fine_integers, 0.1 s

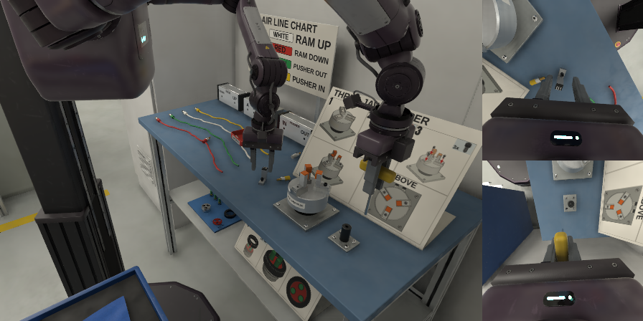R 573 -217 216, 0 0 -100, 85 53 0, 17. L 407 108 65, 0 0 -100, -96 28 0, 39. Base. Camera 270 -707 581, 8 85 -51, 100 -9 0
57299,-21731,21611,-15303,-27430,-11,1726,40690,10816,6501,-18826,25071,6,3945,0,0,0

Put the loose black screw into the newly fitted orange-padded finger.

57318,-21723,21614,-15300,-27425,-20,0,40694,10824,6156,-18851,25109,-13,3945,-14,-3,0
